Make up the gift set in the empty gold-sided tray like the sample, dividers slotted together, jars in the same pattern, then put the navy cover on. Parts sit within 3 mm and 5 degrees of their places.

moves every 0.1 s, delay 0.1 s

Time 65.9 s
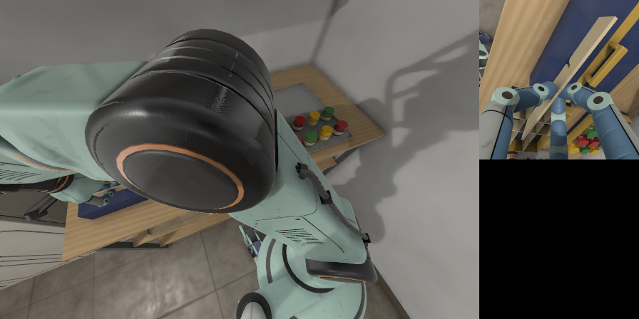C561 R409612289492598520464478591000t500489645i504503647m493503646e495525270

R499497502487500495500
hold
R500499500
R501500499500500500500
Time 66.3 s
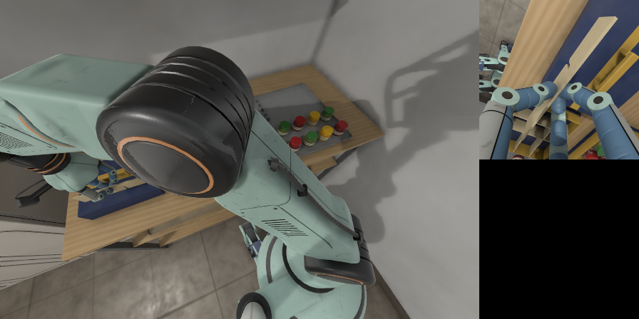C561 R408610290500600500463500593000t500489645i504503647m493503646e492530273

R500500500
R506502504500496500500
R516505511500490500500
R524506516500485500500
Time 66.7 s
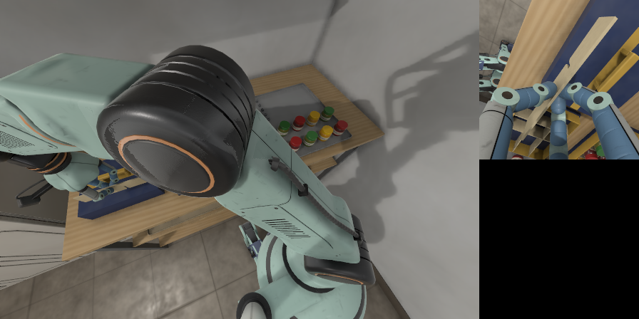C561 R410611290500600500461500592000t500489645i504503647m493503646e493529274

R527507517499482500500
R527507517499482500500
R527507518500482500500
R528507518500482500500
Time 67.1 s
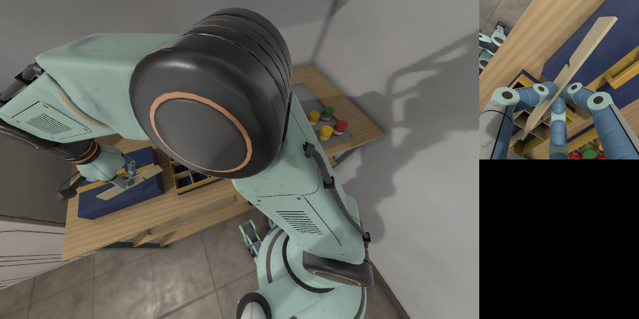C561 R420614297499600499440500580000t500489645i504503647m493503646e500524277

R528508518500481500500
R527507518500482499500
R528507518500482499500
R527508518500482500500
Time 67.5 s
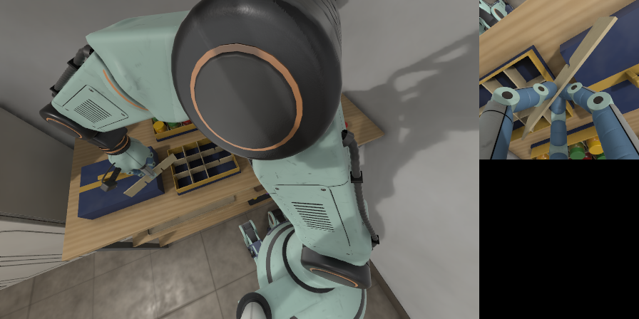C561 R432617305499600499420500560000t500489645i504503647m493503646e508520279

R527508518500482500500
R527508518500482500500
R528507518500482500500
R527507517500482500500
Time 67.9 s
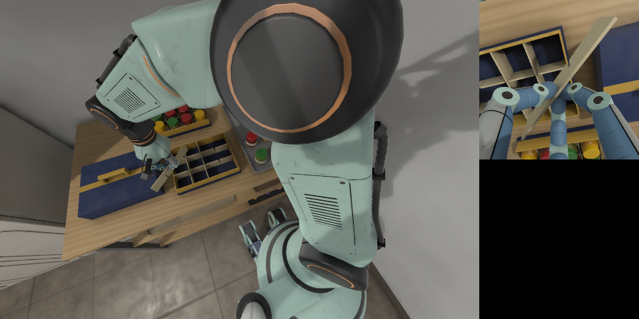C561 R444621312499600499407500536000t500489645i504503647m493503646e514517281

R527507517501482500500
R528508518501482499500
R527507518500482499500
R527507518500481500500
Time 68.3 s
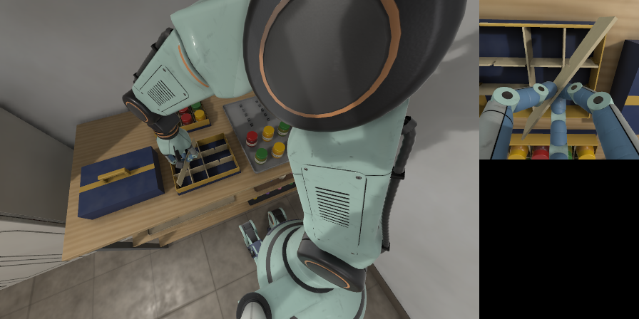C561 R456624320499600499401499510000t500489645i504503647m493503646e520516282

R528508518500481500500
R528508518500482500500
R527508518500482500500
R525508516500483500500
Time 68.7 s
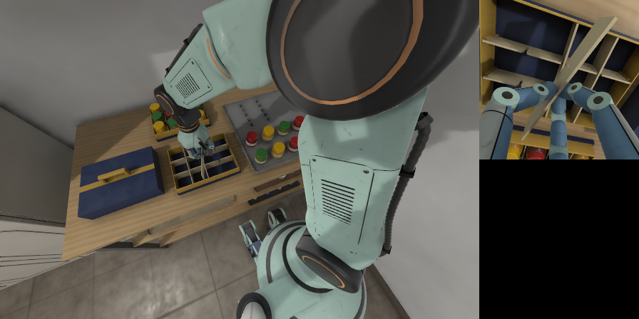C561 R468627328499600499402499483000t500489645i504503647m493503646e524515284

R523509515500484500500
R517508511500488499500
R507504504501495499500
hold
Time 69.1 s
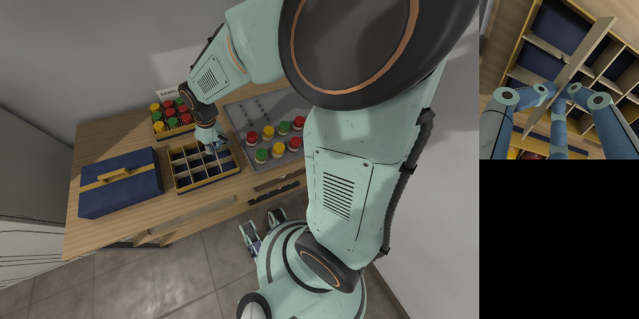C561 R478631334499600498408499461000t500489645i504503647m493503646e526515286

R500499500
R500499501500500500500
hold
hold
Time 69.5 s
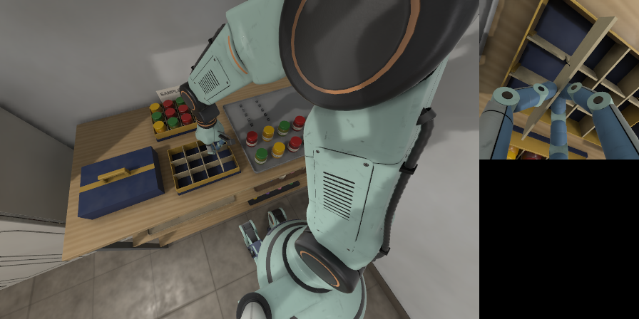C561 R479631334500600499408500460000t500489645i504503647m493503646e527515286

R499504502498500499500
R499507503497500498500
R499507503
R499506502
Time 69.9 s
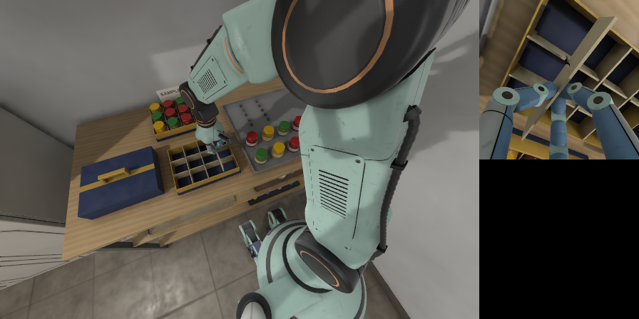C561 R478632335501600497408500460000t500489645i504503647m493503646e525516288

R499506501
R500507501
R500510499502500501500
R500514498503500501500
